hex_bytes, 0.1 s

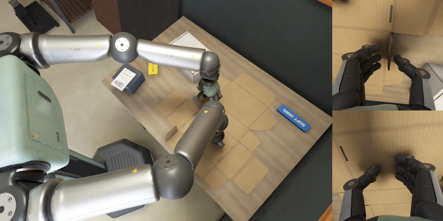R 102 948 262, 0 100 0, -68 0 73, 30, tips 0 -23 144, 23 24 145, 0 24 146, -23 24 146. L 97 906 451, 4 100 -4, -69 5 73, 26, tips 0 22 145, 23 -22 146, 0 -21 147, -23 -21 147. Base. Camera 967, -10 91 40, 99 11 0

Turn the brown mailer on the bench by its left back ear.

800800800800800800B79800800800800800800800800800800800800800800800800800800DD28007F180180080080080080F80080080F800800800800
